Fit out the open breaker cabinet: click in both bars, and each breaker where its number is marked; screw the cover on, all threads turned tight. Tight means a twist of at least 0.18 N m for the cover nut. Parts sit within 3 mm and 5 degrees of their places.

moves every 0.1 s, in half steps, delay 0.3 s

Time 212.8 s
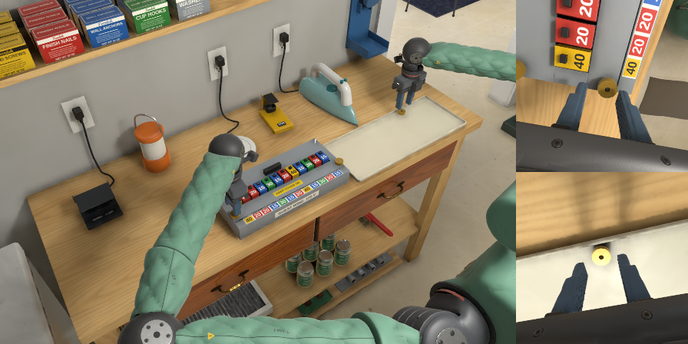C546 R627759576500600500584500554038e746712534 L481748450500600500564500423036e459687325

L501498498
hold
hold
hold
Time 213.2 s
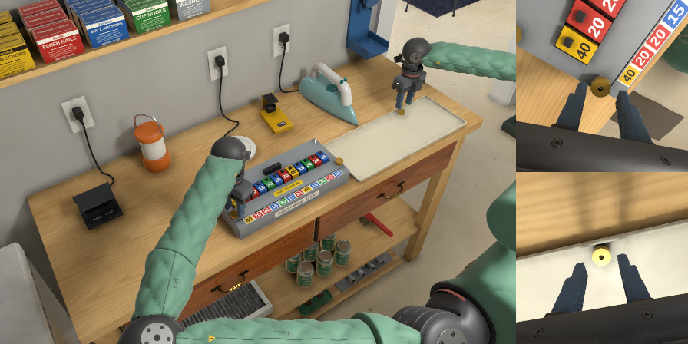C546 R627759576500600500584500554038e746712534 L482748449500600500579500438036e459687324

hold
R499496498 L499498496
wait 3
R501518498 L502520501
R501536498 L503538503500500500479
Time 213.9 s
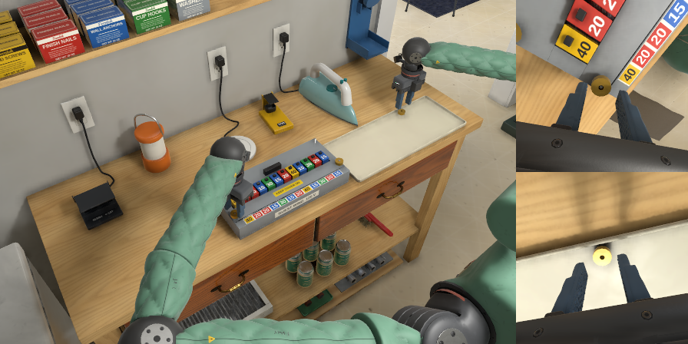C546 R626759576500600500584500554038e746712535 L482748449500600500579500438036e459687324

R501542498 L501530502
R499532498502502499478e491502505
R501516498e489502505 L501506498
R499500498500500500500e489500505
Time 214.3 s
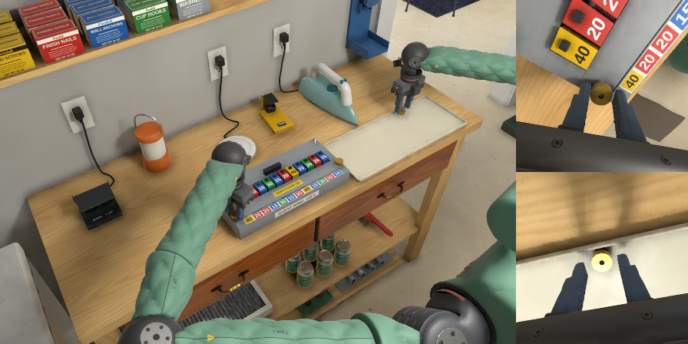C546 R626765576500600500584500554038e746715535 L482753450500600500579500438023e458688325

Re491500505
hold
hold
hold
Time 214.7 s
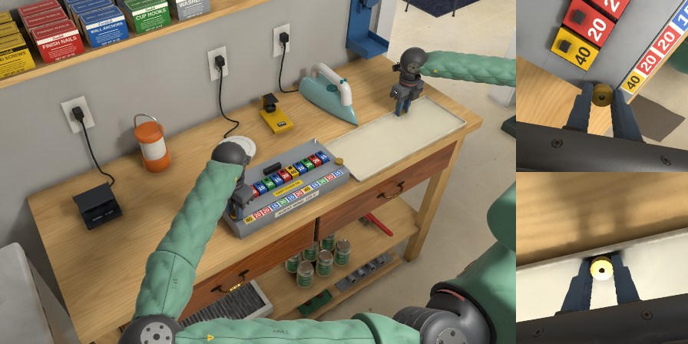C546 R626767576500600500584500554024e746714535 L482753450500600500579500438023e458689325

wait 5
R501494498
R501472498
R499446498
R499416498
R494400493500498500500
R468404478500490500500
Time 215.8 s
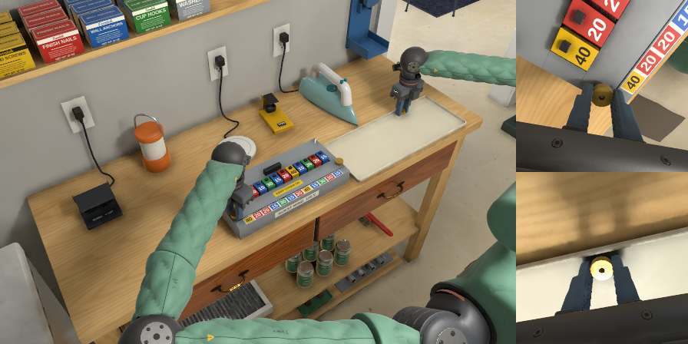C546 R626764576500600500584500554024e746713535 L482753450500600500579500438023e458689325

R438432460500482500500e438466523
R411462445502474499500e423468527
R395486435500468500500e409476531
R390498431500466500500e401484532
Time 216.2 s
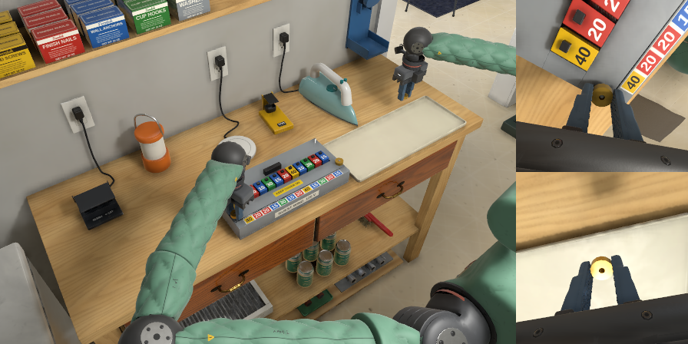C546 R622746573500600500582500558024e740707536 L482753450500600500579500438023e458689325

R390498433500466500500e400488530
R395502433500468500500e397492526
R390502433498468501500e390488522
R393504434499468502500e391492518
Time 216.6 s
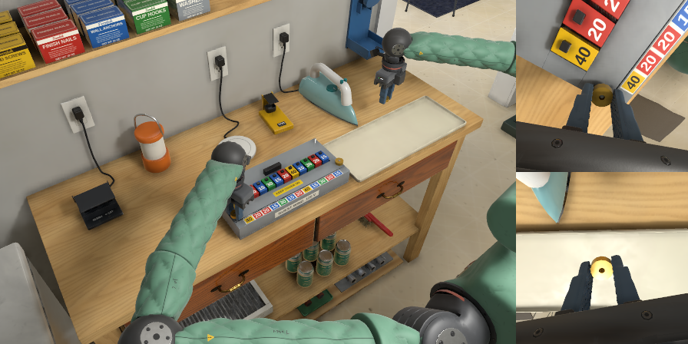C546 R600743560501600501566499575024e722702542 L482753450500600500579500438023e458689325

R395504435501468502500e388498515
R392508432501466502500e384500511
R393510434500466500500e381500506
R398510437500468500500e384502501
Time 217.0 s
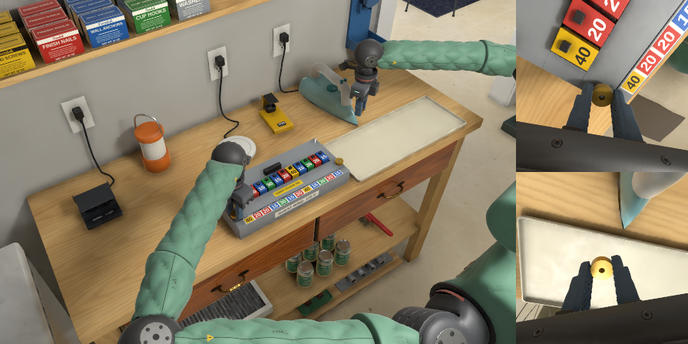C546 R577744546500600500546500589024e700699546 L482753450500600500579500438023e458689325

R403508439501470502500e389506498
R425504451501478502500e411508495
R448502465501484502500e438508495
R476502482
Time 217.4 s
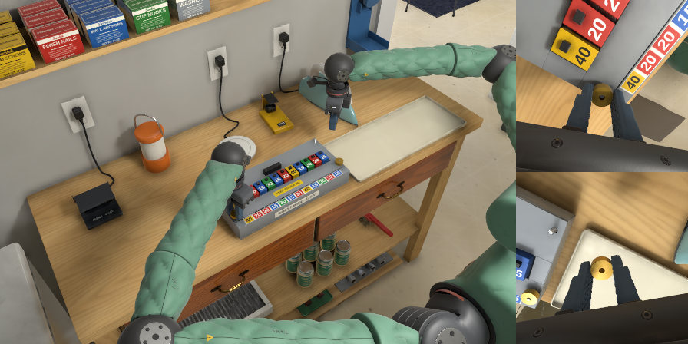C546 R554747532501600500523500597024e676698546 L482753450500600500579500438023e458688325

R494498495
hold
hold
hold
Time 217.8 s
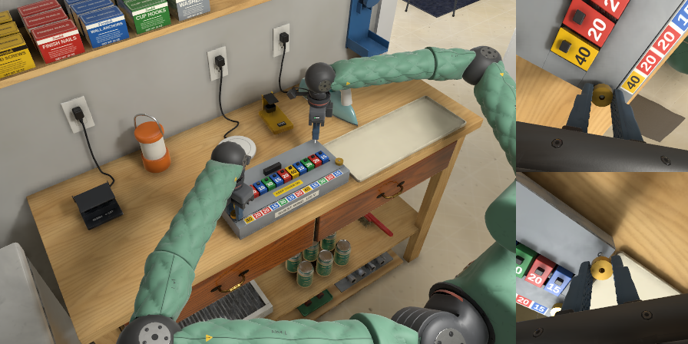C546 R544748526500600501514499599024e669699545 L482753450500600500579500438023e458688325

R502498499500498500500
R502500499
R502504499
R504506499
R504508499
